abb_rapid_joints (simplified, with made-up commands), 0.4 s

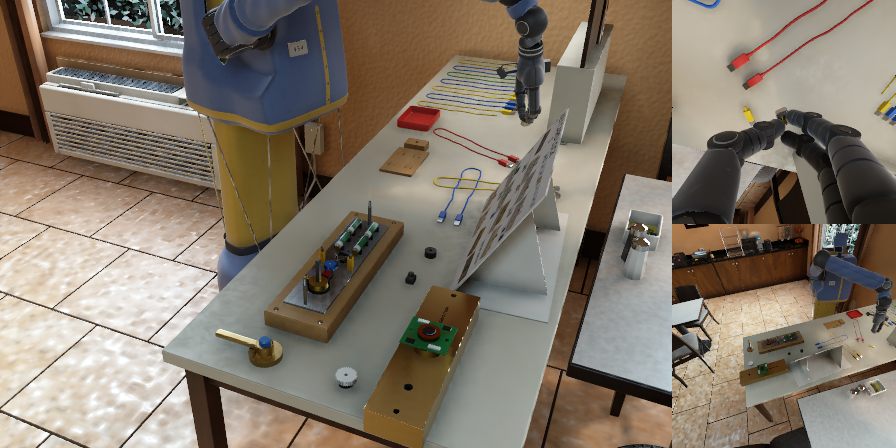R joints 121 8 -119 85 -52 35 41, 831 149 119, 0 23 -97, -69 70 17, 0, tips 0 -10 176, 15 12 179, -15 6 177. Torso joints 485. Base. Camera 1609 -1433 816, -59 62 -52, 73 68 -1
MoveAbsJ [121.4,7.5,-119.3,84.8,-52.4,35.3,40.8], v10, fine, tool0;
g_MoveTo 0.0;
Set_thumb [0.0,-9.8,176.3];
Set_index [15.2,11.7,178.8];
Set_middle [-15.2,6.5,177.0];
Set_torso [485.5];
Set_base [0.0,0.0,0.0];

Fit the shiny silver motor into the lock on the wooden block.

MoveAbsJ [126.4,10.3,-121.2,94.2,-49.6,41.8,20.1], v300, fine, tool0;
Set_thumb [0.0,-7.3,175.1];
Set_index [15.2,6.3,176.9];
Set_middle [-15.2,6.2,177.0];
Set_base [0.0,0.2,0.0];
